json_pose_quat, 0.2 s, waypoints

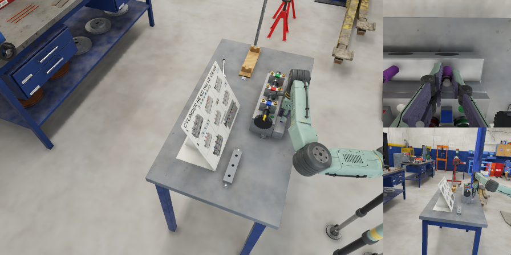R 669 -27 93, 0 0 -100, -34 94 0, 14. Base. Camera 430 861 1107, 42 -44 -80, -75 -66 -3
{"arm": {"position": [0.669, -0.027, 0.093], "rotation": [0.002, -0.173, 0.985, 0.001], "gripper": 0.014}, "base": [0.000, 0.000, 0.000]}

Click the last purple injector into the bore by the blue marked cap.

{"arm": {"position": [0.669, -0.027, 0.096], "rotation": [0.001, -0.173, 0.985, 0.002], "gripper": 0.008}}
